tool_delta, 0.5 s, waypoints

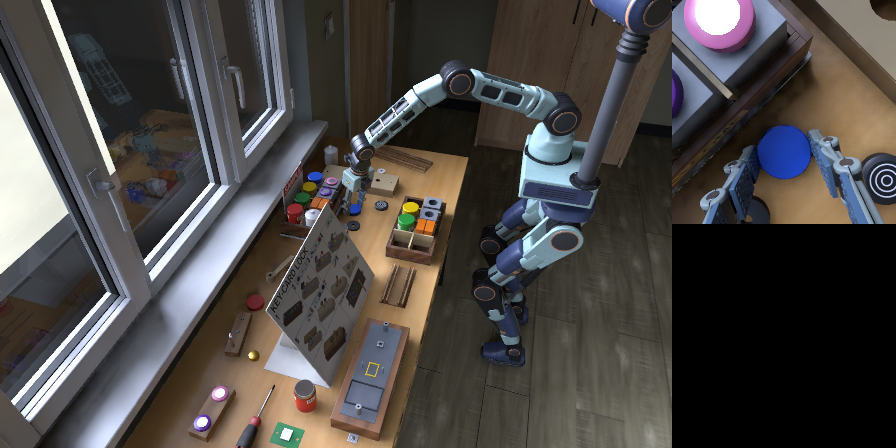R 26 1188 1446, -11 98 15, 75 -2 66, 54. Base. Camera 1214, -2 66 75, 100 3 0

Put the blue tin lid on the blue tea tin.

R502500486501500497490 B500500500
